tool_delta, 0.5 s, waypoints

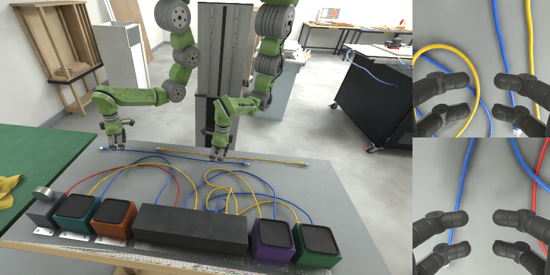R -392 597 695, -1 100 0, 23 0 -97, 23, tips 18 -19 131, 18 19 131, -18 19 131, -18 -19 130. L 75 597 626, -2 100 -4, 36 4 93, 23, tips 18 19 131, 18 -19 131, -18 -19 131, -18 19 130. Base. Camera 662, 2 61 79, 100 -3 0

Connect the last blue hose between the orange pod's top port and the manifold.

R515461512501501529499t500500501i500500500m500500500r500500500 L497541510496499474501t500500500i500500500m500500500r500501500 B500500500
